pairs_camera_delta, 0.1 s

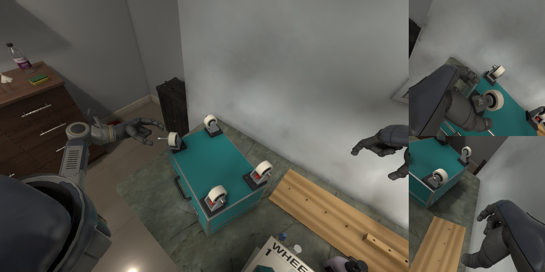R 426 67 452, 0 67 74, -58 -60 55, 48, tips 15 4 124, 15 90 125, 6 44 74, -10 40 66, -21 39 59. L -180 -6 659, 92 39 1, -27 65 -71, 72, tips 15 -3 125, 24 -90 126, 6 -90 125, -10 -41 66, -22 -39 60. Base. Camera 739, 0 -68 -74

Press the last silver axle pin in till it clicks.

R: position x=+0 y=+0 z=+0 rotation rx=+0.0 ry=-0.1 rz=+0.1 grip=-1 thumb thumb_x=+0 thumb_y=+0 thumb_z=+0 index index_x=+0 index_y=+0 index_z=+0 middle middle_x=+0 middle_y=+0 middle_z=+0 ring ring_x=+0 ring_y=+0 ring_z=+1 little little_x=+0 little_y=+0 little_z=+0 | L: position x=+3 y=-3 z=-6 rotation rx=+11.4 ry=-1.8 rz=+8.4 grip=-1 thumb thumb_x=+0 thumb_y=+0 thumb_z=+0 index index_x=+0 index_y=+0 index_z=+0 middle middle_x=+0 middle_y=+0 middle_z=+0 ring ring_x=+0 ring_y=+0 ring_z=-1 little little_x=+0 little_y=+0 little_z=+0 | base forward=+0 left=+0 turn_left=+0.0
